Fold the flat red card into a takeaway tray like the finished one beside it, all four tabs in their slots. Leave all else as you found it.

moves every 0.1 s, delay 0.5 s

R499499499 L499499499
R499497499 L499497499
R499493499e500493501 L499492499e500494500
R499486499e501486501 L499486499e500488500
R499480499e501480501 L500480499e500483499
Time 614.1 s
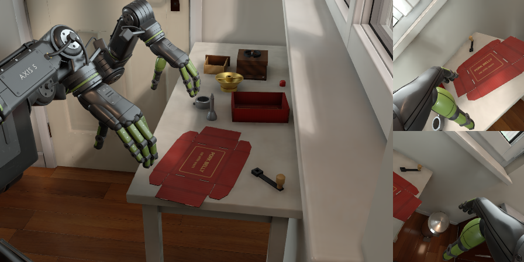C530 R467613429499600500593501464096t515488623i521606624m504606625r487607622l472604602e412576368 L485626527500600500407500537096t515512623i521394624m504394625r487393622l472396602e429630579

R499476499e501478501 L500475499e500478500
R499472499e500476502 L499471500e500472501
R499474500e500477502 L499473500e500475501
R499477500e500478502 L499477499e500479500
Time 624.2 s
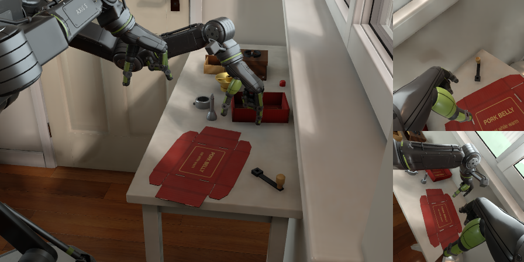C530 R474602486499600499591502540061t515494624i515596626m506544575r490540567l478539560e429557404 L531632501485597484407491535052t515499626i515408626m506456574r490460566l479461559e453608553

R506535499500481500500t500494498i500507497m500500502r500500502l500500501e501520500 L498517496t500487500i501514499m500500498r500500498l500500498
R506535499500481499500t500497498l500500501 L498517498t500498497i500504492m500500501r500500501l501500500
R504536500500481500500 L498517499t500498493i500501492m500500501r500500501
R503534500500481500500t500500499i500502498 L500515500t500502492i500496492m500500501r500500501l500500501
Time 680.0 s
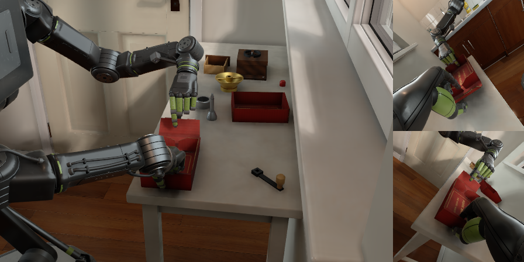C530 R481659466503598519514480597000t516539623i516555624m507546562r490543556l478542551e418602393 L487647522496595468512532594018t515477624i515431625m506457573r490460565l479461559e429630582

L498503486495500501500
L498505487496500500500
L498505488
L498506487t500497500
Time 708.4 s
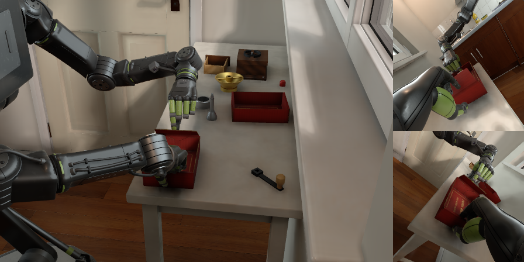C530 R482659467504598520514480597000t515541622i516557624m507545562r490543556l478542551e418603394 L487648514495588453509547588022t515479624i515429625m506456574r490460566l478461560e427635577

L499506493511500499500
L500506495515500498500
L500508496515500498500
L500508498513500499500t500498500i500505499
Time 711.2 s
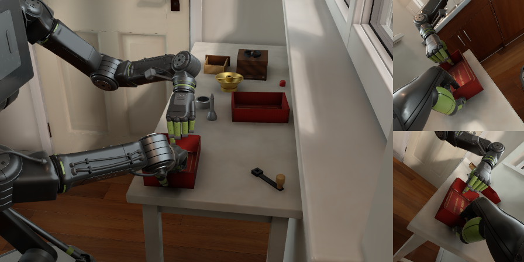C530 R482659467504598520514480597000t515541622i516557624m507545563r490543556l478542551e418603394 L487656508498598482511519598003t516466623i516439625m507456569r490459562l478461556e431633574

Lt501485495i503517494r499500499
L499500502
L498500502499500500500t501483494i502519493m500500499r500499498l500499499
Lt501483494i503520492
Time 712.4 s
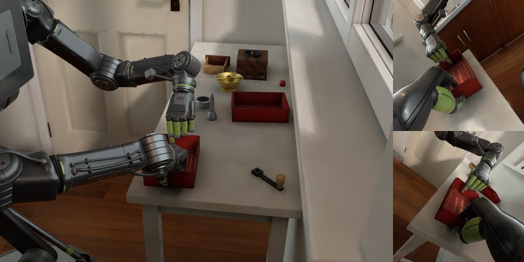C530 R482659467504598520514480597000t515541622i516557624m507545563r490543556l478542551e418603393 L486657509498598481511519598000t517461622i518443625m507456565r490458558l478459553e430633575

hold
L499500499t502480491i504523489m500500499r500500499l500499499
L499502499t502482492i504521490
L499505499t502485494i503519491
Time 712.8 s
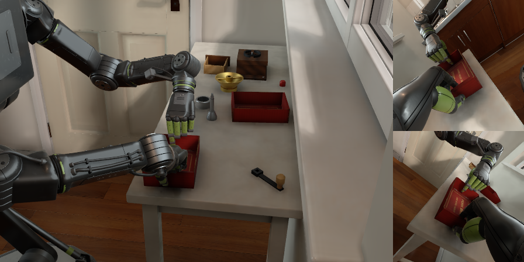C530 R482659467504598520514480597000t515541622i516557624m507545563r490543556l478542551e418603393 L486657509498598481511519598000t516460622i517445625m507455564r490458557l478459552e430633575

L499507498t501486495i503518492
L499509498t501487495i503517493
L499512498t501488495i503516493
L499514498
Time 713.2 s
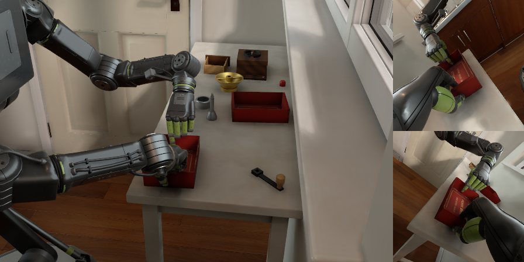C530 R482659467504598520514480597000t515541622i516557624m507545563r490543556l478542551e418603393 L486657509498598481511519598000t516459622i517445625m507455563r490457557l478458551e430633575

L499516499i502515493
L498517499t500487496
L498518500t500487496i501514494
Li502513495
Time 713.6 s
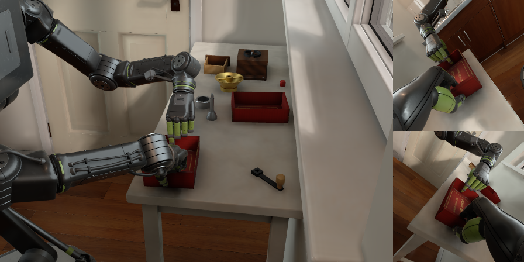C530 R482659467504598520514480597000t515541622i516557624m507545563r490543556l478542551e418603393 L486657509499598480511520597000t517460622i517445625m507455562r490457556l478458551e430633575

L499518500
hold
hold
L499517500
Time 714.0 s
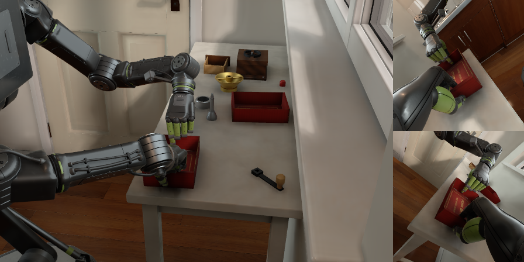C530 R482659467504598520514480597000t515541622i516557624m507545563r490543556l478542551e418603394 L486658508500598480511520597000t517462622i517447624m507454561r490457556l478458551e430634574

hold
L498518501
Rt503513495
hold
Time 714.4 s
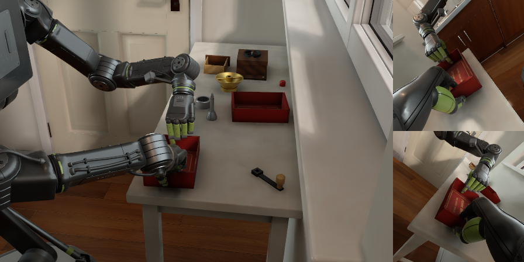C530 R482659467504598520514480597000t515541622i516557624m507545563r490543556l478542551e418603394 L486658508499598480511520597000t517463623i517447624m507454560r490457556l478458551e430634574

L499519500
Rt503510497i502489496 L499518500t500488496i502509496m500501502
Rt501504499i501496499 L499512501t500495499i501503499m500500501
R501500500t500499500i500501500 L499505501t500501500i500499500
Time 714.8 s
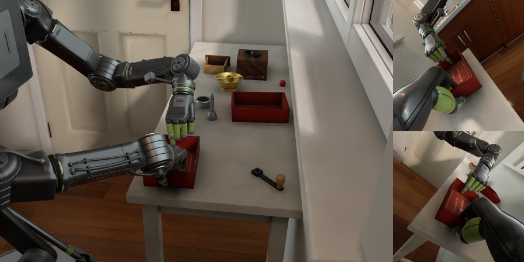C530 R482659467504598520514480597000t515541622i516557624m507545563r490543556l478542551e418603394 L486658508500598480511520597000t517463623i517447624m507454560r490457556l478458551e430634574

R501499500t500497500i500503500 L499503500t500503500i499497500
R500498500t500495500i500505500 L499502500t500505500i499495500
R499496500t500480501i499517500m500500502r500499502l500500502 L499500501t499517501i498481501m500500504r500501504l500500502
R499495500t500481501i499515500m500499508r500498506l501498505 L499499501t499518500i499482501m500504509l501502505
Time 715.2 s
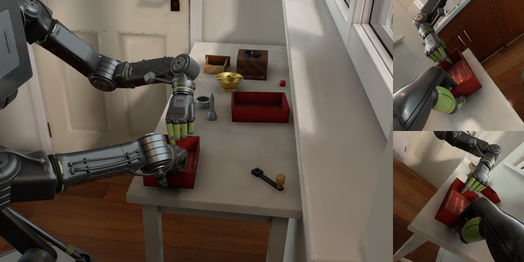C530 R482659467504598520514480597000t515541623i516557624m507545563r490543556l478542551e418603394 L486658508500598480511520597000t517463623i517447624m507454560r490457556l478458551e430634574

R499494500t500485501i499510501m500500507r500498504l500499503 L499497500t499512501i499486501m499502513r500503504l501503505
R499493500t500495501i500501501m499500506r500497504l501498505 L499495500t500501500i500497500m499501514r500501505l501502505
R499489500t500487501i500511501m499499505r500498504l500499504 L499491500t500509500i500489500m499499512r500501505l500500503
R500485500t500478501i500523500 L499486501t500521500i500477500m500499510r500500504l500500502
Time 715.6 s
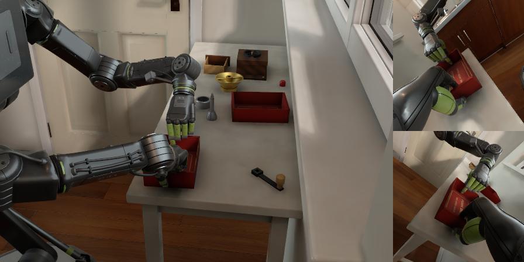C530 R482659467504598520514480597001t515537623i516562625m507545563r490543556l478542551e418603394 L486658508498598481511520597004t516468623i516443624m507454560r490457556l478458551e430634574

R499477500499502500500t500471499i500529498 L499478501501497500500t500526500i500473500m500499502l500500502
R498470500498503501500t500478498r500501502l501500501 L498470501503495500500i500481499m500500496r500500501
R493462499497505501500i500510498e502473491 L494460503503493500500t500513498i500489498r500500501l501500501
R488455498496506501500e498468487 L488453506503493500500
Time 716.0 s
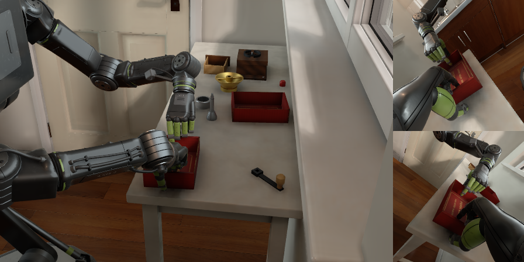C530 R482656467504598520514480597025t515520624i515574626m506544571r490540561l478540556e418602393 L486656508498598480511520597024t515481624i515427625m506457574r490460562l478461557e430633574

R484457497496506501500 L484457509504492500500
R482465496496505502500 L482465510504492500500
R484475496496505502500 L485474509504492500500
R488482498496506502500 L488482506503493500500
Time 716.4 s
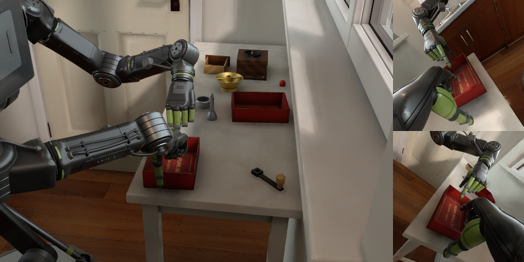C530 R482646466504598518517482597068t515490624i515604624m506543574r490540565l479539559e419598391 L486646509499599483506517598065t515507624i515399625m506456577r490460565l478461559e432631575

R493490499 L493490503502495501500
hold
R499499500500500500500
hold
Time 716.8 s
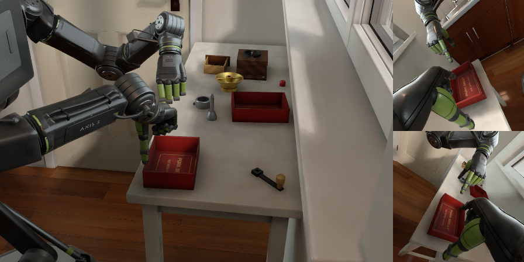C530 R476630465503599511526488596071t515488623i515606624m506543574r490540566l479539559e416586385 L480629513501599488494512599072t515512623i515395624m506456575r490460566l479461559e434627580

hold
hold
hold
L498498500
